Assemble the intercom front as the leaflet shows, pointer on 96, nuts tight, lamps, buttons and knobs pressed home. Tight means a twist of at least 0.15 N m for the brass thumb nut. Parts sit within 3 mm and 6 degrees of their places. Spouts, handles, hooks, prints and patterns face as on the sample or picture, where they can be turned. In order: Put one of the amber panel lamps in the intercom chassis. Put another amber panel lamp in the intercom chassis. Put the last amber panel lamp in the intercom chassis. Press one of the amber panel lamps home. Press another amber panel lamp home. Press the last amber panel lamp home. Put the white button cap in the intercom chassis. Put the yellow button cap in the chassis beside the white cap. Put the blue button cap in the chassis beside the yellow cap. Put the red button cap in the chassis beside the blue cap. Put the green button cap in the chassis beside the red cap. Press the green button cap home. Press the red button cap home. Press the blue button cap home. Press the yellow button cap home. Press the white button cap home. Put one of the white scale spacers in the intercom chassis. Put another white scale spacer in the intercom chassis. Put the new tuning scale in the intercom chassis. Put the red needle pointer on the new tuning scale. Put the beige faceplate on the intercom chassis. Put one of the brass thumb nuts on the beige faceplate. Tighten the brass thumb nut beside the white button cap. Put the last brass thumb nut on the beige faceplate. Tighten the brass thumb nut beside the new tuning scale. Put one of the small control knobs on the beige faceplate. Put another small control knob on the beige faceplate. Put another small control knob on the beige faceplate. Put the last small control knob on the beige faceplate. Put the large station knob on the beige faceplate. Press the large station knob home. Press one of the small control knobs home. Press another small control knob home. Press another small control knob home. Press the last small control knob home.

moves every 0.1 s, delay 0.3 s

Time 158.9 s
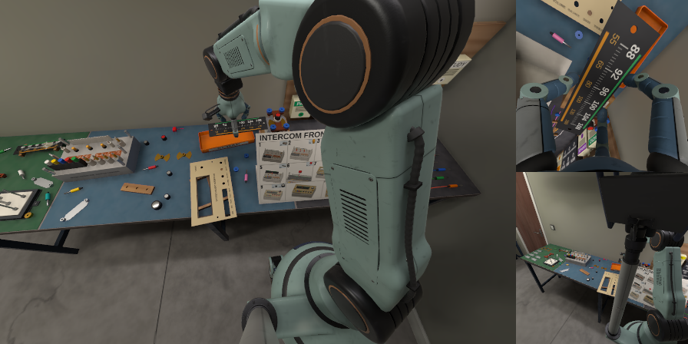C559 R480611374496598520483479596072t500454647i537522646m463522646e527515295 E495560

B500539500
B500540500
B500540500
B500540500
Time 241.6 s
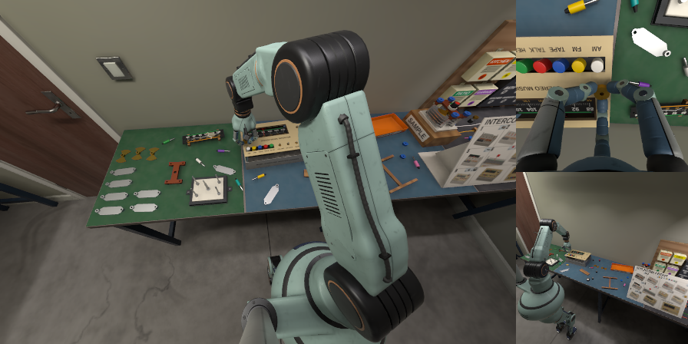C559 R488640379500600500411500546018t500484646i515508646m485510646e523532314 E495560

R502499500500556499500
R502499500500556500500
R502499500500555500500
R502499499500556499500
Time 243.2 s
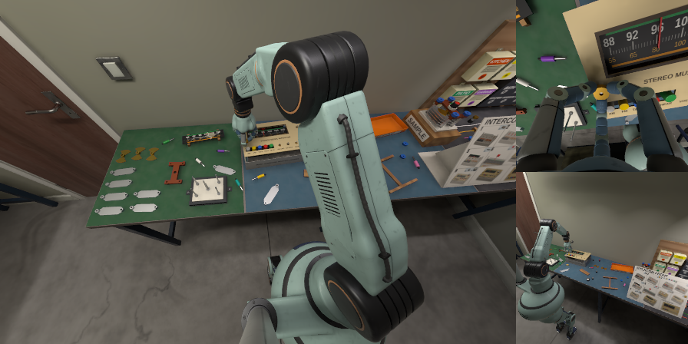C559 R488640379500600500577500436019t500482646i515509646m484509646e523532314 E495560

Rt500498500i502501500
R500500500500496500500i502501500m499501500
R500500500500477500500t500499500
R500500500499456500500
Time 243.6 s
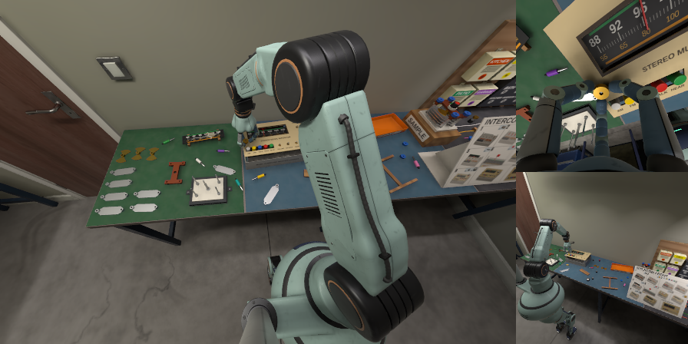C559 R488640379500600500563501422027t500478646i518510646m481510646e523532314 E495560

R500500500499446500500t500499500
R500500500500445500500i501501500
R500499500500445501500m499501500
R500499500500445501500
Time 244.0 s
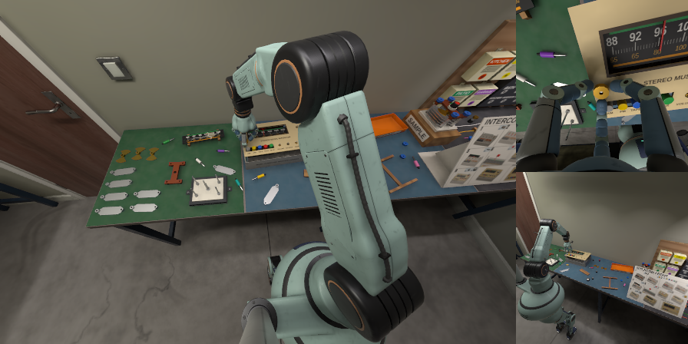C559 R488640379500600500591500458029t500477646i519511646m480511646e523532314 E495560

R500500500500445500500
R500500500499444500500
R500500500499444501500
R500500500500445501500
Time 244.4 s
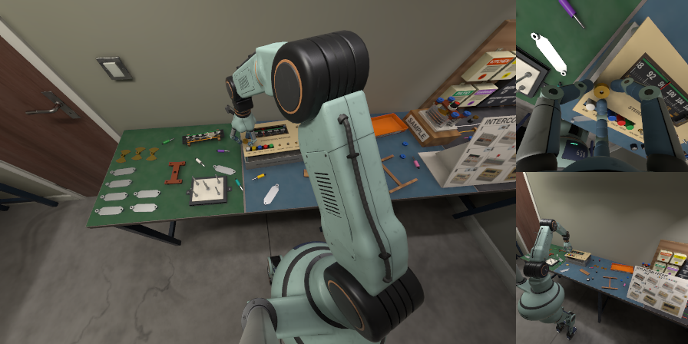C559 R488640379500600500592500539031t500477646i520512646m479512646e523532314 E495560

R500500500500445501500
R500500500499445500500
R500500500499445500500
R500500500500445501500
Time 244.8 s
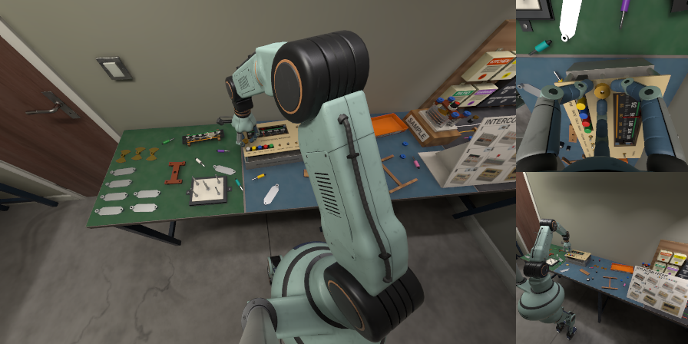C559 R488640379500600500532500595031t500477646i520512646m479512646e523532313 E495560

R500500500500445501500
R500500500500444500500
R500500500499445500500
R500500500499445500500
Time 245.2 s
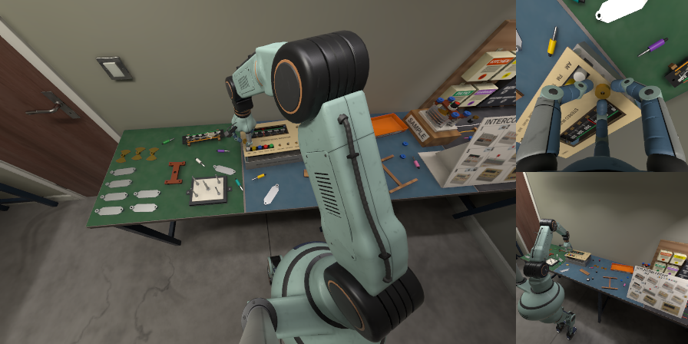C559 R488640379500600500451500587031t500477646i520512646m479512646e523532314 E495560

R500500500500445501500
R500500500500445501500
R500499500499445500500
R500500500499445500500
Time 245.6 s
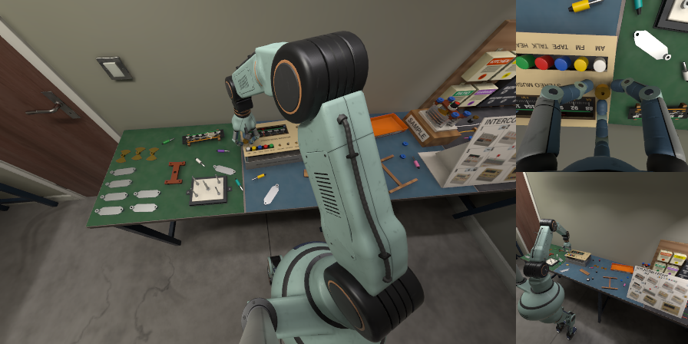C559 R488640379500600500402501521031t500477646i520512646m479512646e523532314 E495560

R500500500500445501500
R500500500500445501500
R500500500500444501500
R500500500500445500500t500504500i497498500m503498500
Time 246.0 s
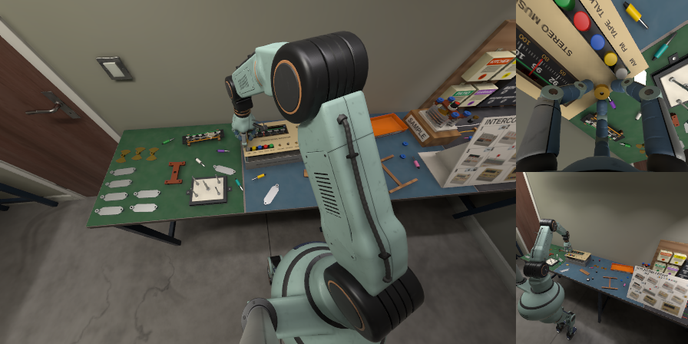C559 R488640379500600500419500441031t500477646i520512646m479512646e523532314 E495560

R500499500500445500500
R500500500499449501500t500504500m503498500
R500500500499468500500t500504500i497498500m504498500
Rt500499500
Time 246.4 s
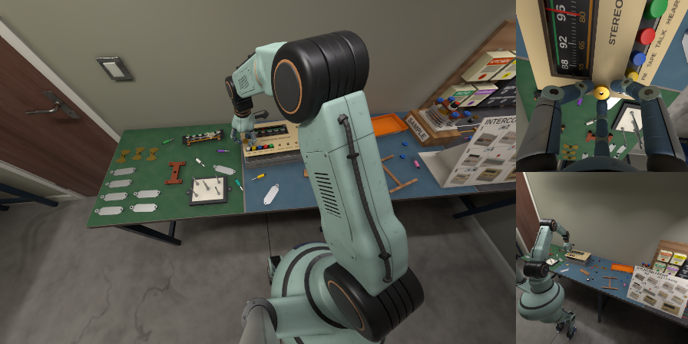C559 R488640379500600500490500400028t500479646i519511646m480511646e523532313 E495560

Rt500503499i498499499m503499499
Rt500507496i493496496m508495495
R500500500500504501500t500507497i494497497m506496496
R500500500501524500500i496498498m504497498
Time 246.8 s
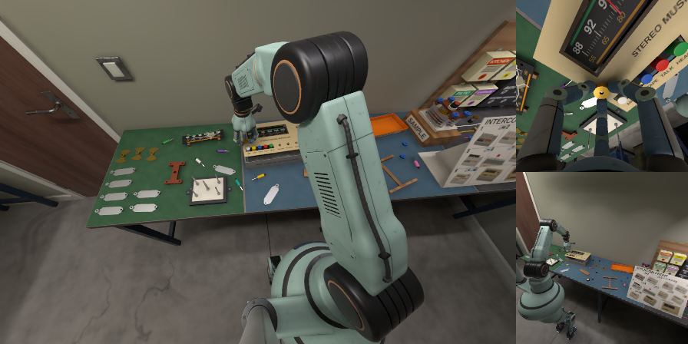C559 R488640379501600499529499404022t500480647i516509646m483510647e523532314 E495560

R501499500501546499500t500506498i495497498m505497498
R500500500500556499500t500507497i494496497m507495496
R500500500500558500500t500509496i492495496m509494495
R500500500501558500500i491494495m510493494
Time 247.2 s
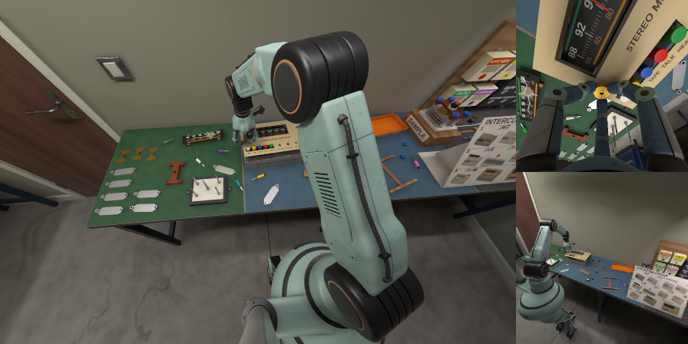C559 R488640379501600500504500400020t500481646i515509645m484509645e523532313 E495560

R501500500501558499500t500510495i489494494m511492494
R500499500500558499500
R500499500500558500500
R501500500500557500500t500510496
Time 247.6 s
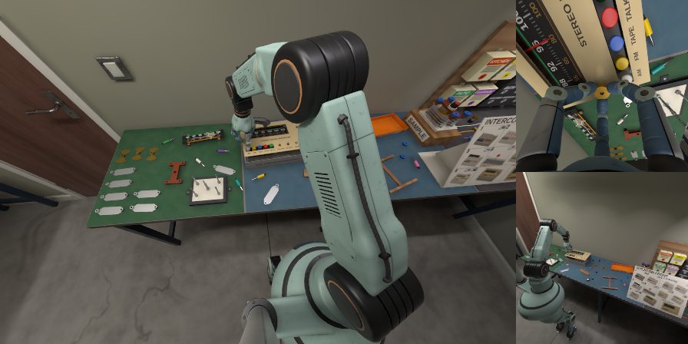C559 R488640379500600500434500425019t500482646i515508645m485510645e523532314 E495560

R501499500500557499500
R500499500500558499500
R500500500501558499500
R501500500501558499500
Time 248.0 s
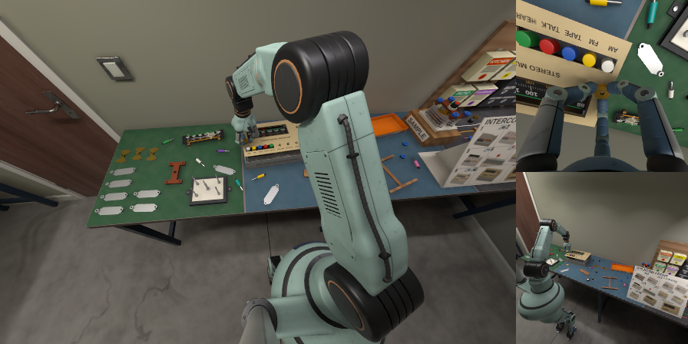C559 R488640379500600500401500514018t500483645i515508645m485510645e523532314 E495560

R501500500500557500500m510490494
R501500500500557500500
R501500500500558499500
R501500500500557499500
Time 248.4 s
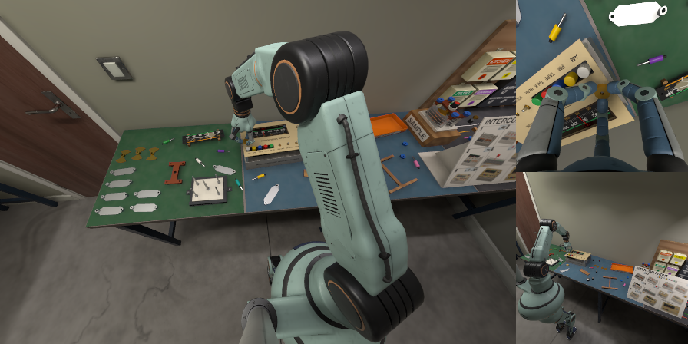C559 R488640379500600500448500585018t500483646i515508645m485510645e523532314 E495560

R501500500501558499500
R501500500501559499500
R501500499500554500500
R501500499500533500500
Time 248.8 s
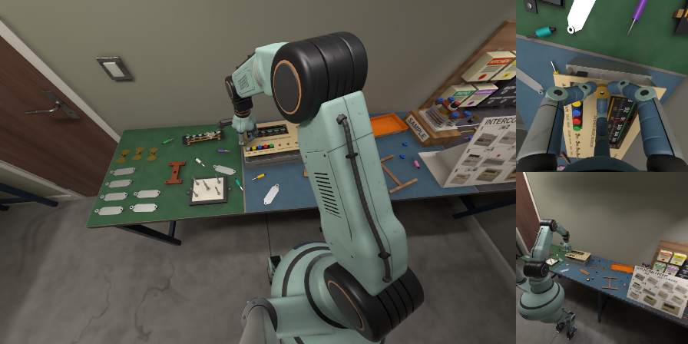C559 R488640379500600500532500595018t500482646i515508645m485509645e523533314 E495560

R501500500500512500500
hold
hold
R501500499500519499500t500511495i488496495m509491495
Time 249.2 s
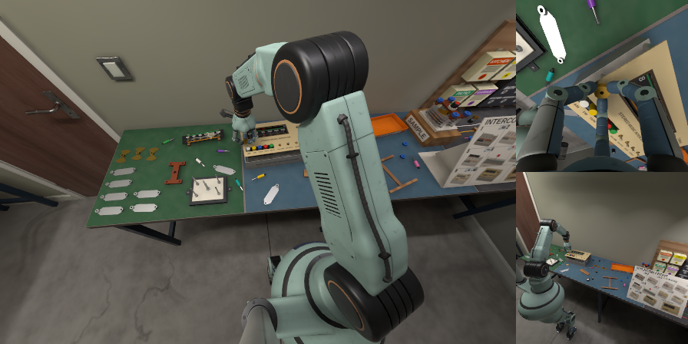C559 R488640379500600500582500558018t500482646i515508645m486509645e523532314 E495560

R501500499500535499500
R501500499500526499500
R501500499500509500500
hold
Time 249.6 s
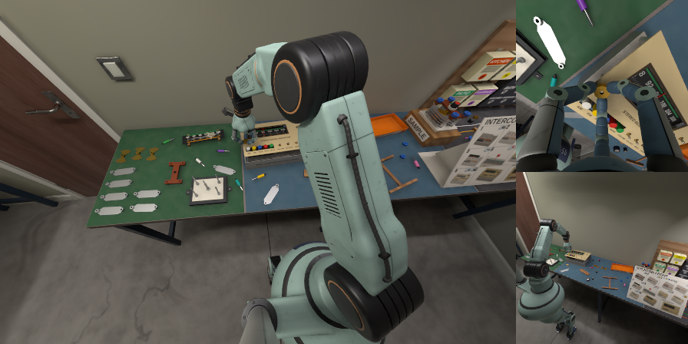C559 R488640379500600500592500540018t500482646i515508645m485508645e523532314 E495560

hold
R501500499500519499500
R501500499500535499500
R501500499500526500500
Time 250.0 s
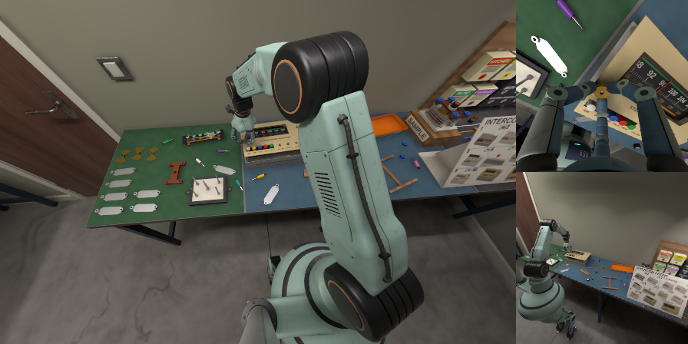C559 R488640379500600500597500526018t500482646i515508645m485508645e523532314 E495560

R501500499500510500500
hold
Rm508490494
R500500499500503500500
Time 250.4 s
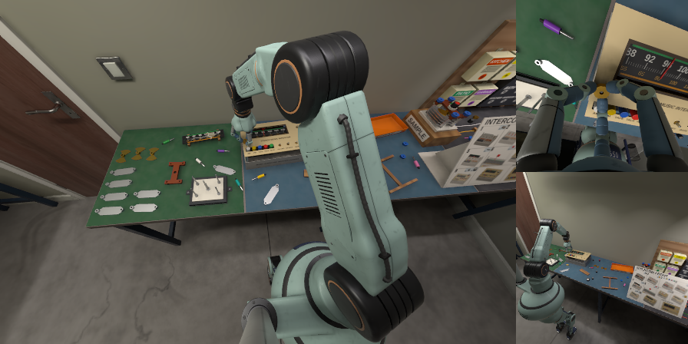C559 R488640379500600500600500493018t500482646i515507645m486509645e523532314 E495560

R500500499500519500500
R500500499500533499500i487498494m507489494
R501500500500525499500
hold
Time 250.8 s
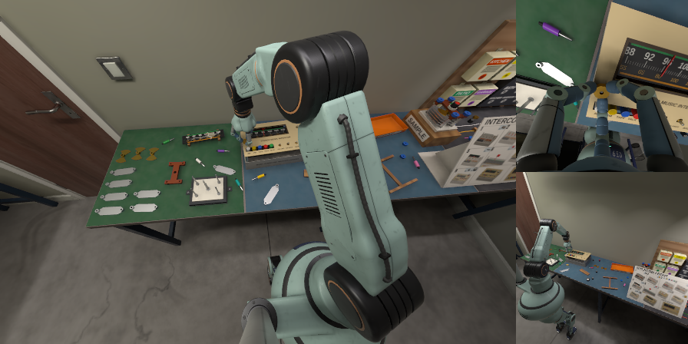C559 R488640379500600500599500485018t500482646i515507645m486509645e523532314 E495560

hold
Rt501511495i487500495
R500500499500504500500
R500500499500520500500t501511494m506488494
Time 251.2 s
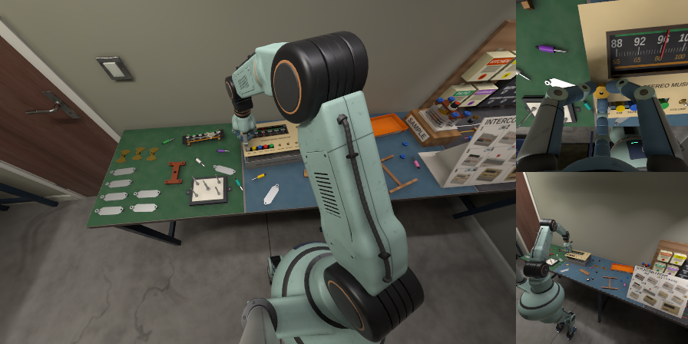C559 R488640379501600500591499458018t500482646i515506645m486509645e523532314 E495560

R500499499500534500500
R500499500500526500500t501511495i486501495m506487495
hold
hold
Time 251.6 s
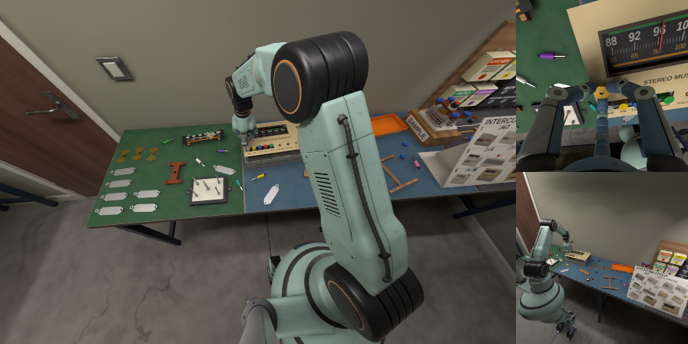C559 R488640379500600500581500442018t500482646i516506645m486509645e523532314 E495560

R500500499t501510495i485502494m506485494
Rt501508497i490498496m507492496
Rt500503499i496501499m501496499
Rt500499500i501501500m499500500
Rt500497500i502503500m496501500
hold
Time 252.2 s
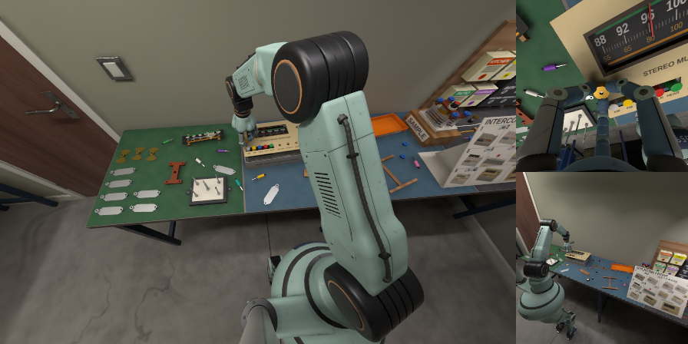C559 R488640379500600500571500430018t500482646i516505645m487511645e523532314 E495560

Ri501502500
hold
Rt500499500i501502501m498500501
Rt500498500i501503501m498500501
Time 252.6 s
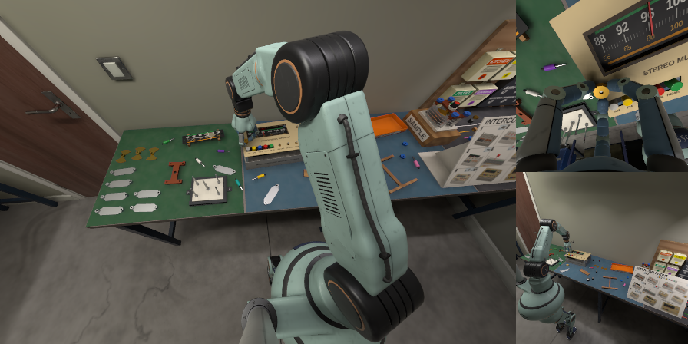C559 R488640379500600500571500430025t500479646i519507645m483512645e523532314 E495560

Ri501503501m498500501
hold
R500500500500497500500t500499500i501502500m498500500
R500500500500478500500
R500500500500457500500i501501500
R500500500500448500500
R500500500499447501500
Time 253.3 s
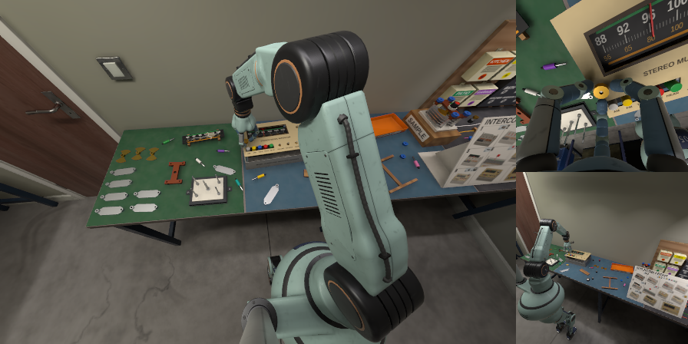C559 R488640379500600500575500434030t500477646i520511646m480512646e523532314 E495560

R500500500499446501500
R500500501500446501500
R500500500500447501500
R500500500500446500500t500504500i497498500m504498500
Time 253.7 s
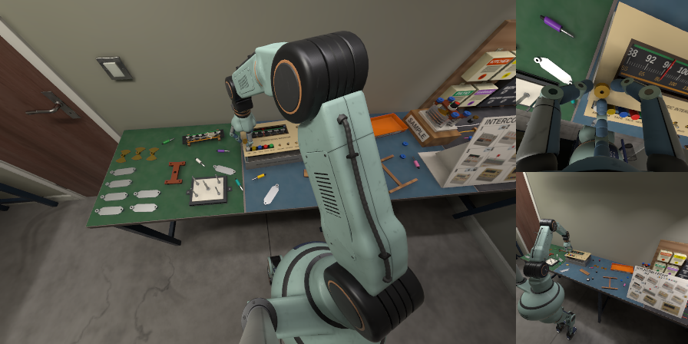C559 R488640379500600500600500507031t500477646i521512646m480511646e523532314 E495560

R500500500500446500500
R500500500499450500500i497498500m504498500
R501500500499470500500t500504500i497498500m503498500
R500500500500489500500t500499500i500501500m501500500
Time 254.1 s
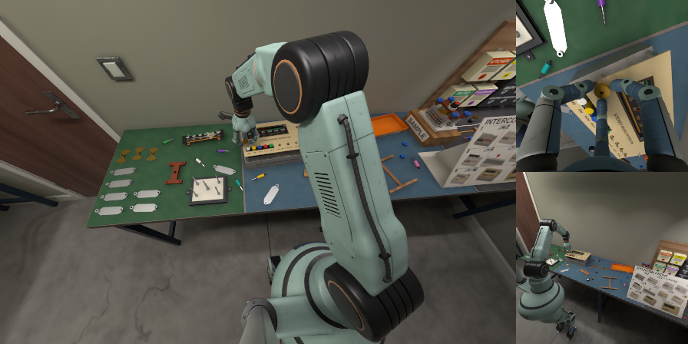C559 R488640379500600500563499577027t500479646i519511646m481511646e523532314 E495560

Rt500504498i495497497m506497497
R500500500t500508497i490494495m510494495
R500500500500504500500t500504499i494497498m506497497
R500499500500520500500t500504498i494497497m506497497
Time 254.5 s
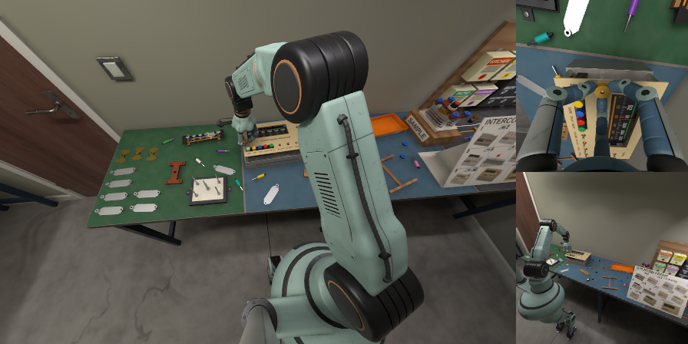C559 R488640379501600500530500595022t500481646i517510646m484509646e523532314 E495560

R500500500500534500500t500505497i492496496m508496496
R500500500500525500500t500506497i490496496m507494496
R500499500500509500500i490499496
Rt500506498i488500496m507491496
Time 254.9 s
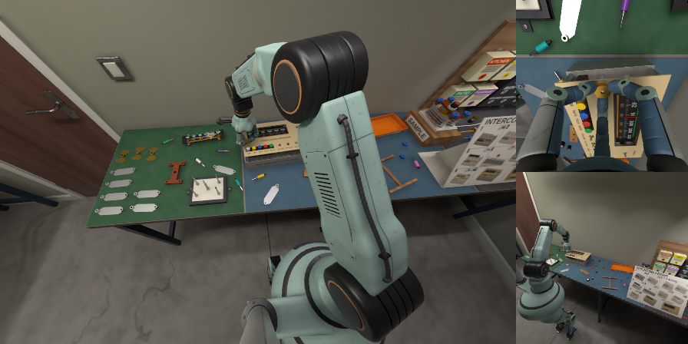C559 R488640379501600500549500587020t500482646i517508646m486510646e523532314 E495560

Rt500508497i487499495m508490495
Rt500509496i485499494m509489493
Ri484499494m510488493
R501499500
hold
Ri484500493m509488493
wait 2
Rt500505498i492499497m505494497
Rt500501500i500500501m501500500
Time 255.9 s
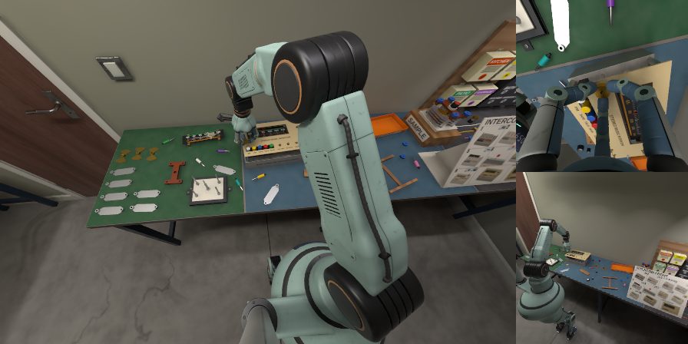C559 R488640379500600500561500579018t500483645i517506645m487510646e523532314 E495560

Rt500498500i502501500m498501500
Rt500497500i502502500m497501500
hold
hold
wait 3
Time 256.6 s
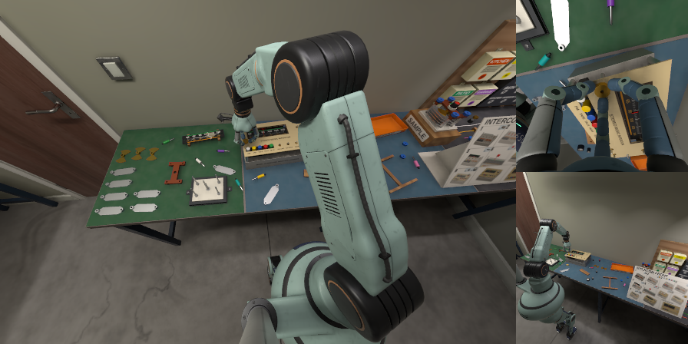C559 R488640379500600500561500579025t500479646i520508646m484511646e523532314 E495560

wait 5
R500500501500490500500
R500501501500482500500
R500501500500487500500t500499500i500501500m498501500
R500500500i500502500
Rt500499500m498500500
Rt500499500i501502500m498500500
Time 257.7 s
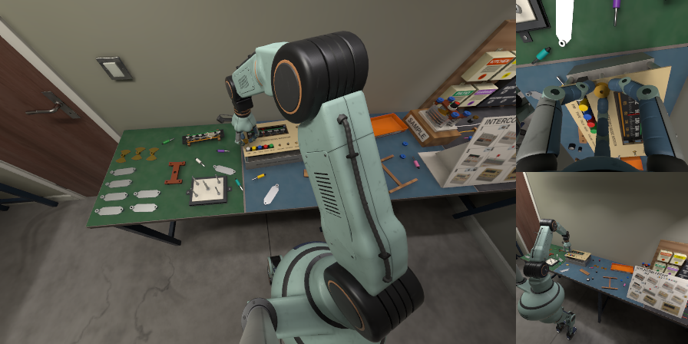C559 R488640379500600500550500587025t500479646i520508646m484511646e523532314 E495560

Rt500503501i496500501m502497501
Ri497499501
Rt500504500i496498500m503497500
Rt500502499i498499499m502499499
Rt500506497i492496496m507496496
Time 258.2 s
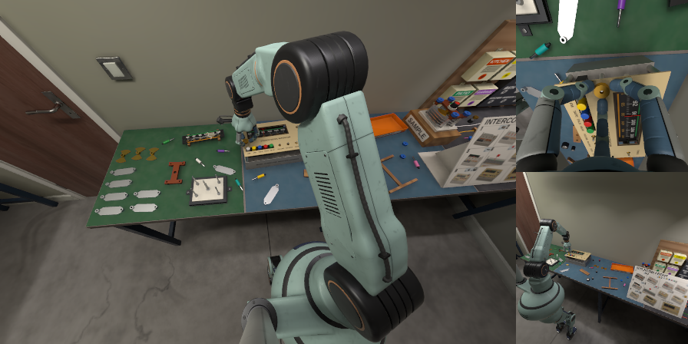C559 R488640379501600500547500588027t500479646i519510646m481511646e523532314 E495560

Rt500510495i487493493m512493493
Rt500511495i487492493
hold
Rt500509496i488493494
hold
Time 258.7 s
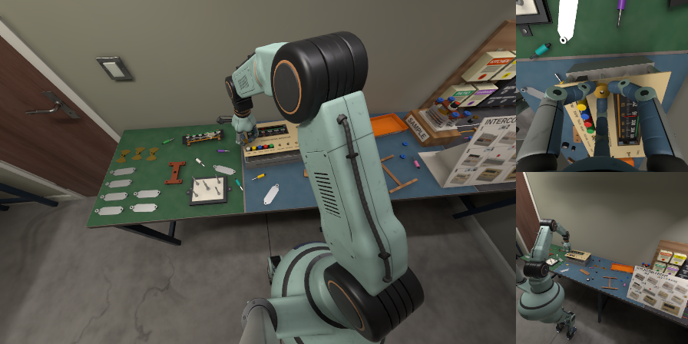C559 R488640379501600500547500588020t500481646i516509646m485508645e523532314 E495560

hold
R500499500500514500500
R500499500500527500500
R500499500500531500500
R500499500500530500500i487496494m509492495
R500499500501519500500t500511495i484496492m509490494
Rt500513494i482496491m510487492
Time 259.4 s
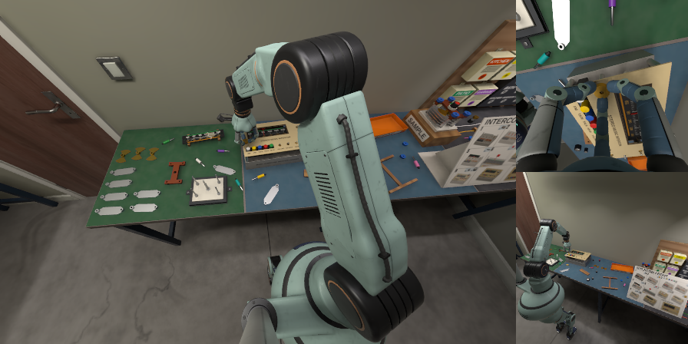C559 R488640379500600500563500577019t500482646i516507646m487509645e523533314 E495560

R499499500500501500500t500514493i479496489m511485491
hold
Rt500510495i485495493m508488494
Rt500503499i495499498m503496498
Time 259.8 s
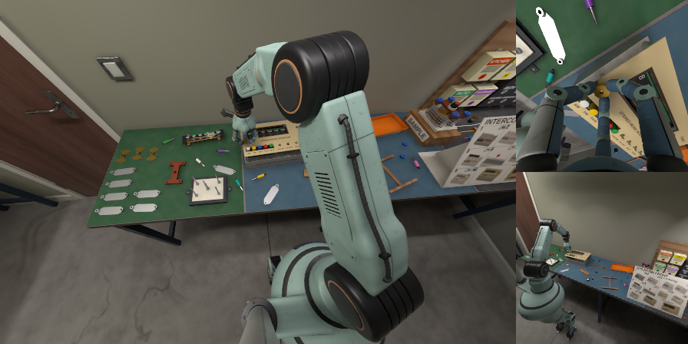C559 R488640379500600500583500556018t500482646i517505645m489511645e523532314 E495560

Rt500499500i501500500m499500500
Rt500497500i503502500m497501500
R500500500t500496500i503502500m496501500
hold
Ri502501500
Rt500498500i501502500m497500500
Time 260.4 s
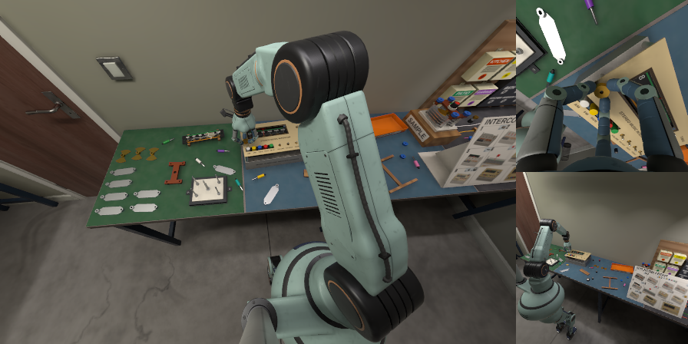C559 R488640379500600500583500556022t500480646i519506646m487513645e523532314 E495560

Ri501503500m496500501
Ri500504501m495500502
Rt500499501
R500499500
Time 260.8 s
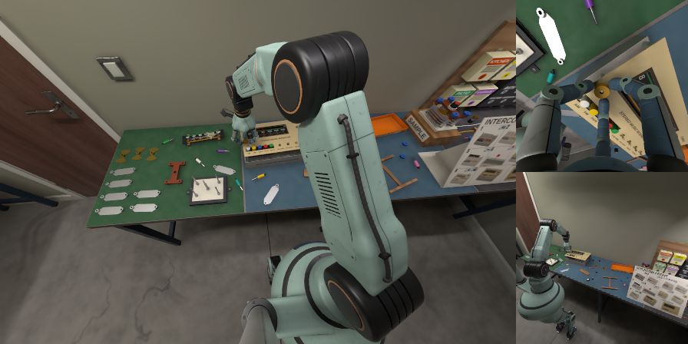C559 R488640379500600500583500556029t500477646i521509646m483513645e523532314 E495560

R500497500i500501500
R502491501500499500500
R505484502500496500500t500499500i501501500m498500500
R514475503499489500500
